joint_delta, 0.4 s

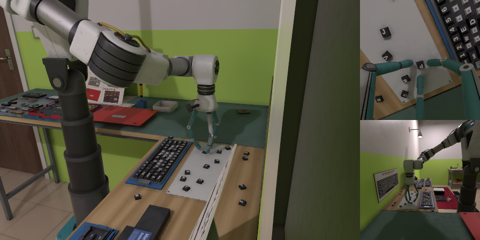R joints 61 18 -95 97 61 -81 -35, 491 39 24, 0 0 -100, -45 89 0, 33, tips 0 -23 200, 20 11 200, -20 12 200. Torso joints 487. Base. Camera 628 -825 474, -24 90 -37, 97 25 -3

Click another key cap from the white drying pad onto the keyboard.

R491496491487486516484487t500506500i494496500m506496500 B500500500
